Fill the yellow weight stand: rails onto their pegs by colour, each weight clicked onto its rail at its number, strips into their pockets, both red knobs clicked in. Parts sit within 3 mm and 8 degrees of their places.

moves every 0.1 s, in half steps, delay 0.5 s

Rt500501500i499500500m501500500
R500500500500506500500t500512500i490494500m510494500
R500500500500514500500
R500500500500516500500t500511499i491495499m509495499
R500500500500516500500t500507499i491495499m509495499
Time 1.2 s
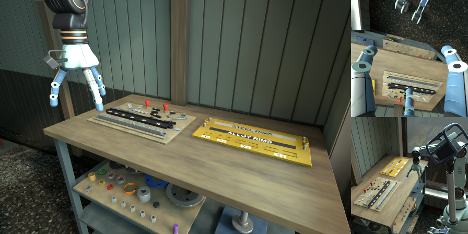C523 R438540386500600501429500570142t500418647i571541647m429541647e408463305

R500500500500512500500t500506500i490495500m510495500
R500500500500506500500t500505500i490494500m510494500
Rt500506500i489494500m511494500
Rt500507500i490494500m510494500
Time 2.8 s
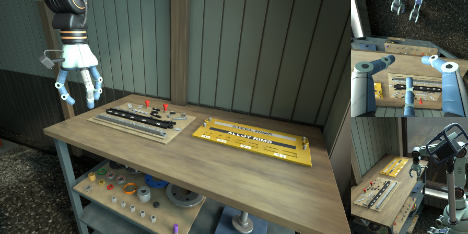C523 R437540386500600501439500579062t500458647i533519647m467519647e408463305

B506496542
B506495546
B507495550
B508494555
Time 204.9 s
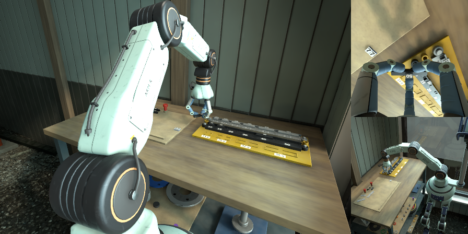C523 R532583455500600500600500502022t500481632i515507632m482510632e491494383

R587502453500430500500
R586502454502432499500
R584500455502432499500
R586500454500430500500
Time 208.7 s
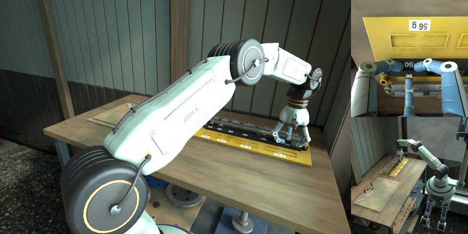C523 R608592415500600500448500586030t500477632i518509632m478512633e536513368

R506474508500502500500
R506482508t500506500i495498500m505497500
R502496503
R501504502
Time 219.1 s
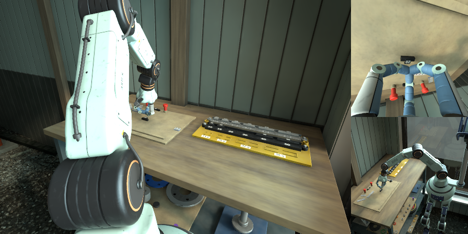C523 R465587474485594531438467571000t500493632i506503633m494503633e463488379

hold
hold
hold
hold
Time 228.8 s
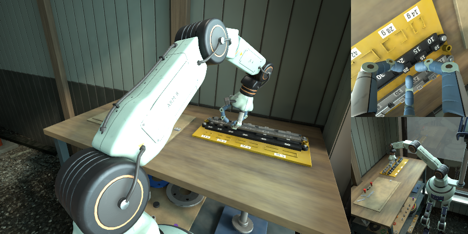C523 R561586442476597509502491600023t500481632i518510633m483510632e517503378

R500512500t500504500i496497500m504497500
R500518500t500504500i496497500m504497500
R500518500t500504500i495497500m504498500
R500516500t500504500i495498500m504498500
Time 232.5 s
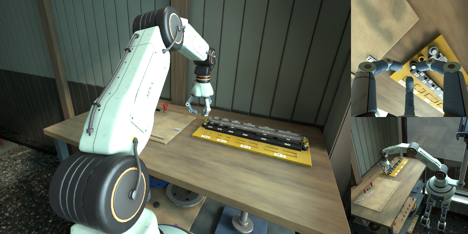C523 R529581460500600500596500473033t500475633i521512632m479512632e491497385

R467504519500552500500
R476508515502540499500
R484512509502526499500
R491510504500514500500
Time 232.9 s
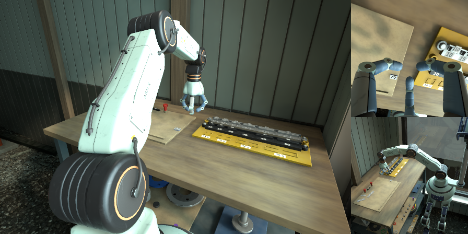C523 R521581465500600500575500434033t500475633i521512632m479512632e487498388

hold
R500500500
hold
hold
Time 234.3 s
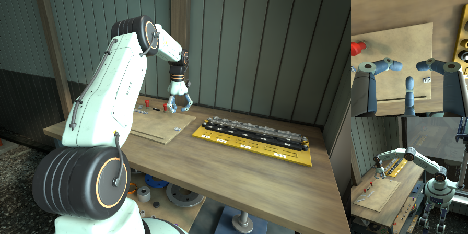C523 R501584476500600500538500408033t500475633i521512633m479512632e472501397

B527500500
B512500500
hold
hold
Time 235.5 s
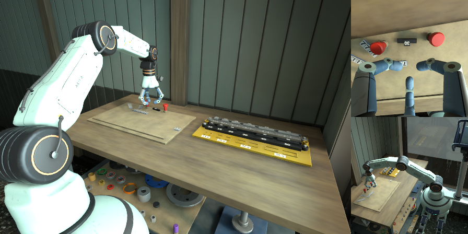C523 R468582496500600500538500408033t500475633i521512632m479512632e440504417

hold
hold
hold
R500514503
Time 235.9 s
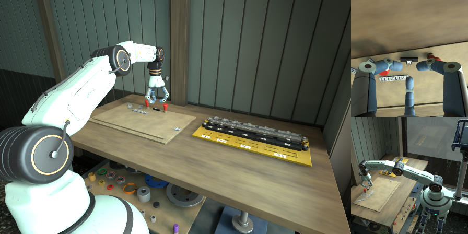C523 R475585507500600500537500407033t500475633i521512632m479512632e447522425

R499530506500500497500
R500540507
R501538504
R501530502
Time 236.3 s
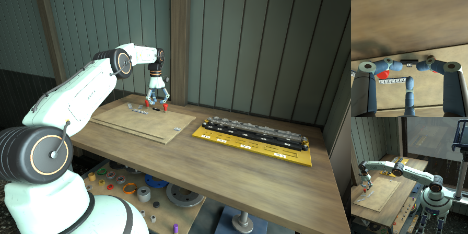C523 R475586507500600500537500407033t500475633i521512632m479512632e448523425

R500520500
R500512500
hold
hold
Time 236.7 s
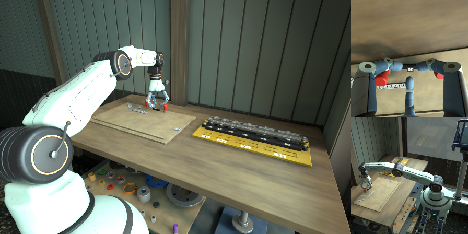C523 R475591509501600500537500407033t500475633i521512632m479512632e447525426

Rt500506500i496498500m504497500
hold
Ri496498500
Rt500503500i496498500
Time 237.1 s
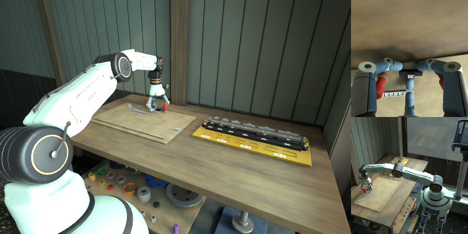C523 R475596509501600500537500407033t500475632i521512632m479513632e447526426

Rt500498500i496498500m499500500
Ri495498500
Ri495497500
Rt500502499i498499498m503499499
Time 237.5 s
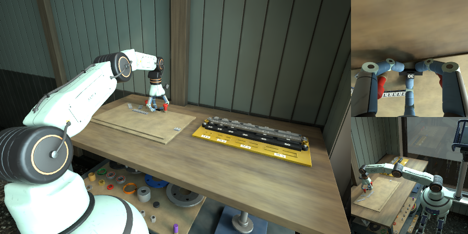C523 R475596509501600500537500407026t500480633i519511633m481511632e447526426

R498498501t500504499i497499498m505498498
R498482501
R502460499500498500500i498499498
R508434494502492499500
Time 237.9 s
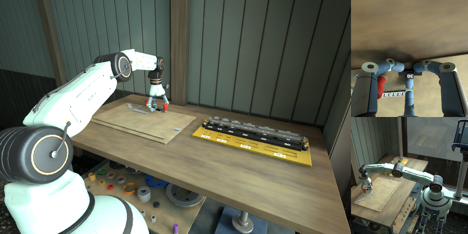C523 R475596509501600500537500407025t500479633i515509633m480511633e447526426

R518420487500484500500
R537430470500464500500
R557452456500444500500
R567474446500436500500
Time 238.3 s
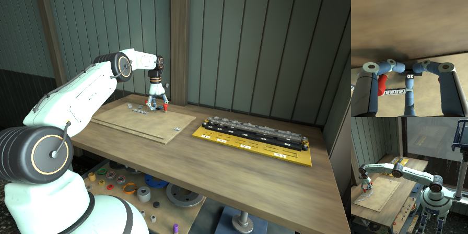C523 R475595509501600500537500407022t500481632i514508632m481511632e447526426

R570494446500434500500
R570500446499434498500
R568500444499434498500
R567500446499434498500
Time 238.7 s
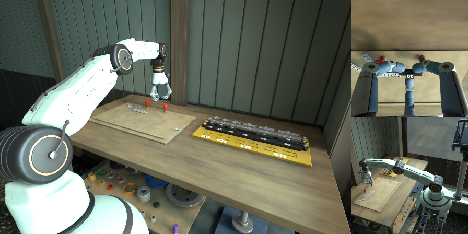C523 R481578504501600501556500417021t500481632i514507631m481510632e449520423

R568500447499432498500
R568500447499432498500
R570500446499432498500
R570500446499434498500
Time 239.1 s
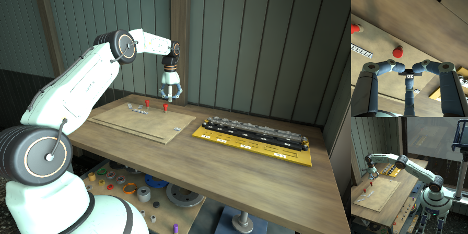C523 R497576492501600502589500454021t500481632i514507631m481511632e454509416

R567500446499434498500
R567500446499432498500
R568498447500434500500
R570500446499434498500
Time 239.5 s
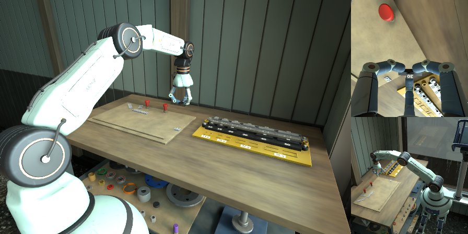C523 R512577481501600502600499504021t500481632i514507631m481511632e460504410

R570500446500432497500
R570500446500432497500
R570500446499434498500
R568502447499434498500
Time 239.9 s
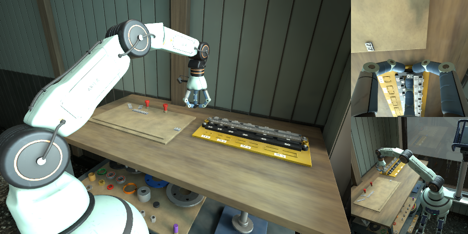C523 R527576469501600502585498552021t500481632i514507631m481511632e467503405

R568500447500432497500
R567500446500432497500
R568500447499434498500
R570502446498434497500
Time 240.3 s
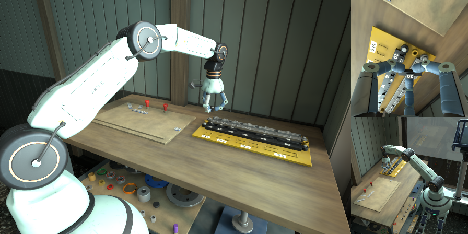C523 R543576457501600503549497587021t500481632i514507631m481511632e476504399

R568508447499434496500
R558526454500442497500
R545544464499454498500
R527548480499472498500
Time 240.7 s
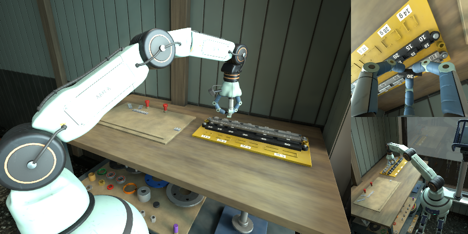C523 R558576445501600503500497600021t500481632i514507631m481511632e485508394

R511540492500490500500
R503522498
R500506500
R498500501500500497500
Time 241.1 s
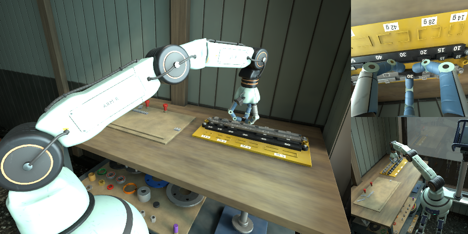C523 R571579435502600503459498591021t500481632i514507631m481511632e495517389

hold
R500498500500500500500
hold
hold
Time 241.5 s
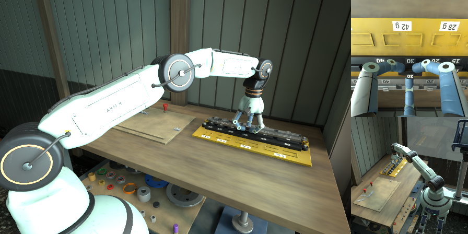C523 R575588433501600503447498585021t500481632i514507631m481511632e499522388

hold
R501508502496500498500
R502514503492502496500
R500516503
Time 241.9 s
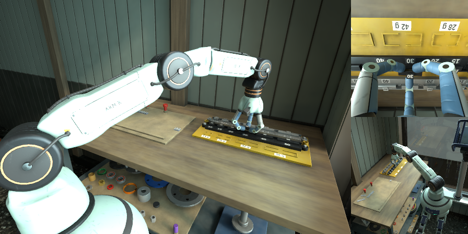C523 R575587433502600503447498585021t500481632i514507631m481511632e498521388

R498514501
R500514500499500498500
R500512500
hold
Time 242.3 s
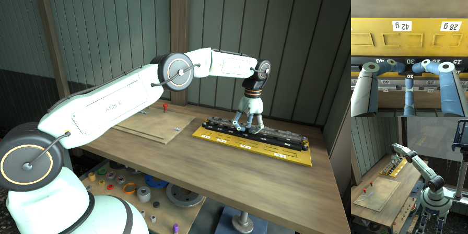C523 R575589433503600501447500585021t500481632i514507631m481511632e498522388

R500502500
hold
hold
hold
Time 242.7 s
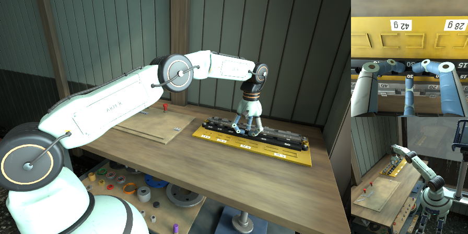C523 R575592433504600499448503585021t500481632i514507631m481511632e498523389

Ri499501500
Rt500498500i502503501m501500499
Rt500495500i506505501m498501500
Rt500494501i507506502m497502501
Rt500495501i506505501m497502501
Ri505504501
Rt500499500i504503501m499500500
hold
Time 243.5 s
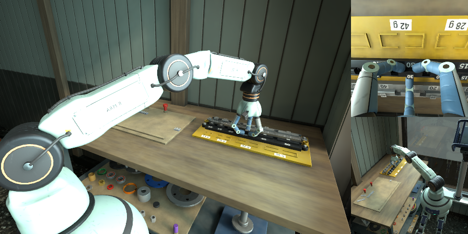C523 R575592433504600499448503585022t500481632i515507631m481511632e498523390

R500494500i503502502
R500480500
R501472504503500500500i500500501
R503472510506502501500i498498500
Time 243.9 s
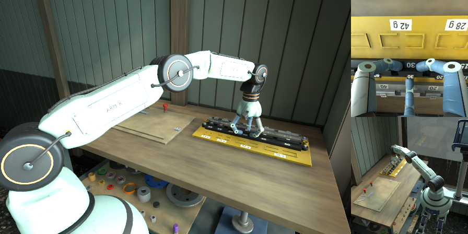C523 R575592433504600499448503585033t500475633i521512632m479513633e498523390

R503482510504502499500i498498499
R502494506
R500500503502500499500t500505500i495497499m505498500
R500504500
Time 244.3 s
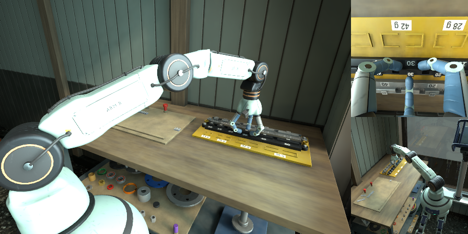C523 R575589433504600499448503585036t500475633i524514633m478512633e498523389

R500504500m505498500
Rt500503500i496498500m505497500
R500502500t500503500i496498500m504497500
R500504500t500503500i496498500m504497500
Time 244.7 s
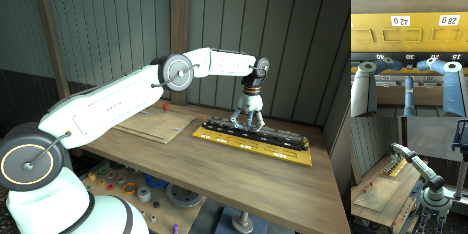C523 R575586435504600502449501586034t500475633i522513633m478512633e498523389

R500504500t500504500i496498500m505497500
R500504500t500504500i496498500m505497500
R500504500t500504500i496498500m505497500
R500504500t500504500i496497500m505497500
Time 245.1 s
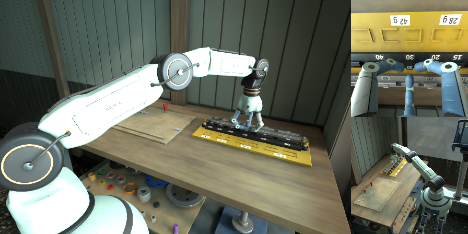C523 R575587435505600502449500586023t500480633i517510632m484510633e498522389

R500506500t500505500i496497500m505497500
R500510500t500505500i496497500m505497499
R500514500t500505500i496498500
R500520500t500505500i496498500
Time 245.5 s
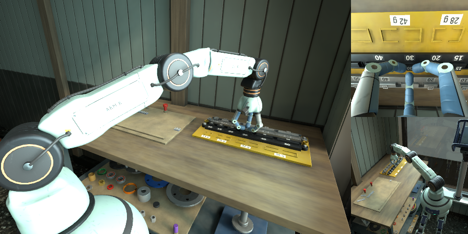C523 R575588435505600502449500586011t500485633i512507632m490506633e498522389

R500526500t500505500i496498500m502499500
R500532500t500501500i499500500m501499500
R500538500t500502499i496498498m505497497
R500540500t500504497i493496496m508495495
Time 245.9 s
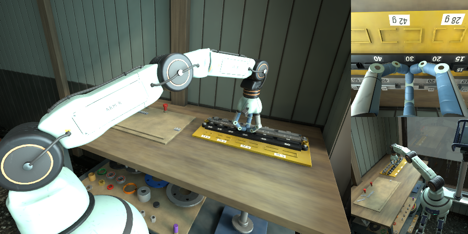C523 R575589435505600502449500586001t500490633i508504632m494503633e498522389

R500540500t500506497i491495495m510494494
hold
R502538499
hold
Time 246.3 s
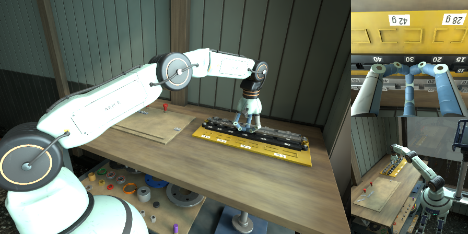C523 R575589435505600503449500586000t500493632i507505632m494504632e498522389

hold
R502516499
R496494501
R472472506501506504500
R440454512503512508500i492496495
R407464519503518510500t500501498i497499497m504498496
R389486525504520512500t500492501i506504500m494504499
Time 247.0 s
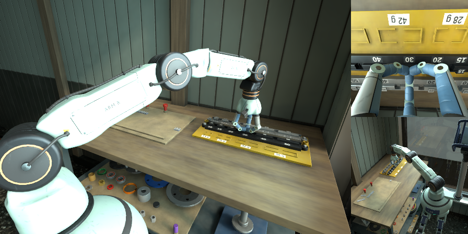C523 R575590435506600503449500586000t500493630i506504630m494503631e497522389

R382496525502522513500t500486501i512507501m487508500
R382498525503524515500t500486501i512507501m487508500
R380500526502524516500m490506501
R380500526502522516500t500497500
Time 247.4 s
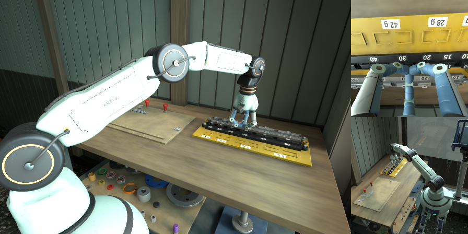C523 R569585436502600503453498588000t500493632i506503632m495503632e493514390

R383500527502522516500
R385500526501522514500
R393508524501520514500
R405518520500516513500
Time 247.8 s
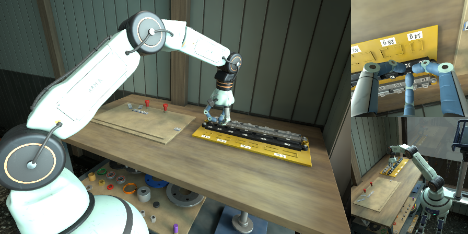C523 R546583441495600506466493594015t500483633i513507632m488507632e477497391

R438528514500512510500
R466532508
R487522502500502503500
hold
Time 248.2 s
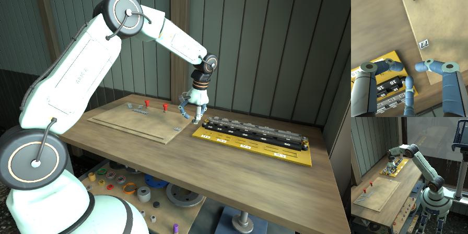C523 R520583446486599509484488598028t500478633i519511632m481511632e463487392

hold
hold
hold
R500516500500502503500
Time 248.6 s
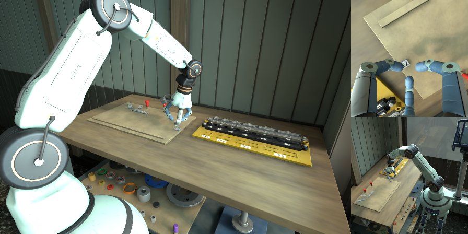C523 R502588450480597511496488599028t500478633i519511632m480511632e457486393

R499532498
R502532499
R500522500
R500512500
R500504500
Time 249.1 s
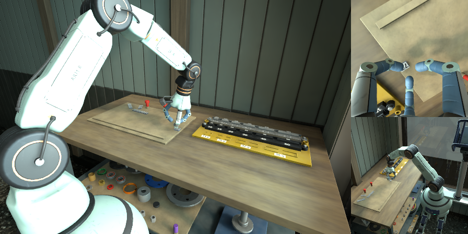C523 R501589450479597511497488599028t500478633i519511632m480511632e457486394

hold
hold
Rt500505500i496498500m504498500
hold
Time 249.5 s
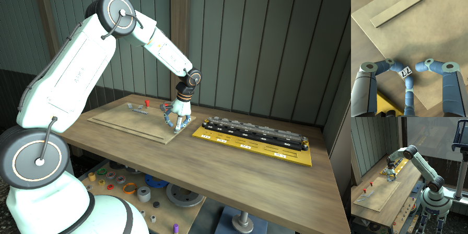C523 R501595450478597511498488599028t500478633i519511632m480511632e459488395

Rt500505500
Ri497498500m503497500
Rt500500499i498499499m502498499
hold
R498492501t500502499i498499499m503497499
R500472500m502498499
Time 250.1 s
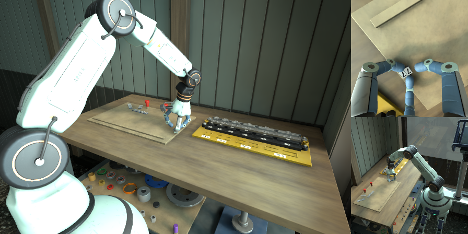C523 R501595450478597511498488599023t500481632i517510632m483511632e459488395

R518460494502500499500
R547464483506500498500
R577476470509500496500
R597490463511502494500
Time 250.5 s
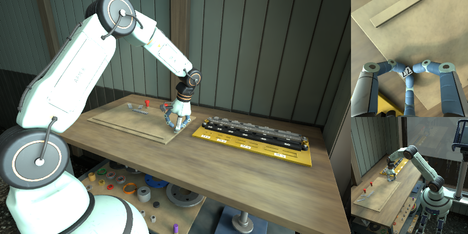C523 R501596450478597511498488599020t500482632i514508632m484510632e459488395

R600500463510502493500
R592506467510500493500
R571512475508500494500
R547518483505500496500
